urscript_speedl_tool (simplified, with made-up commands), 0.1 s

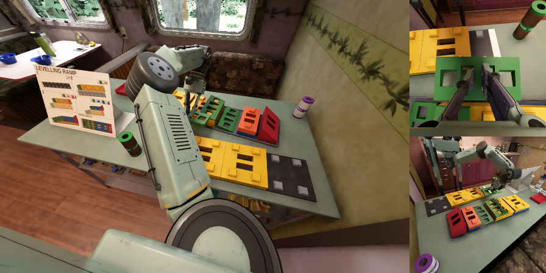R -70 414 493, -23 79 -57, -93 -1 36, 17. Base. Head 14 50. Camera 543, 0 77 64, 100 0 0

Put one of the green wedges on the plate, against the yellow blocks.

speedl(in_tool([0.045, -0.003, 0.056, 0.48, 0.03, -0.55]), a=5)
rq_move(255)
set_base([0.000, 0.000, 0.00])
set_head([0.00, 0.00])
